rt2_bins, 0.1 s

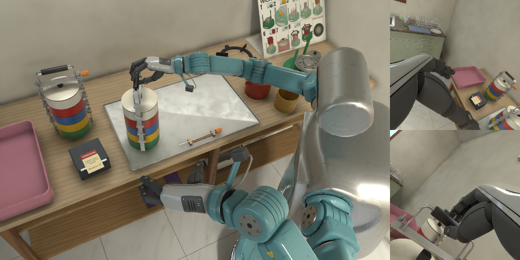R 717 -131 336, 70 24 -67, 64 22 74, 14, tips 14 32 124, 21 61 125, 4 62 125. L 436 317 545, 44 -72 -54, -82 -57 10, 96, tips 15 12 123, 21 -106 124, 4 -106 125. Base. Camera 311 666 1137, 15 -62 -77, -96 -28 4

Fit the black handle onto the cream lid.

0 128 128 126 128 128 128 253 128 128 128 128 128 128 128 128 128 128 128 128 128 128 128 0 128 128 128 128 128 128 128 128 128 128 128 128
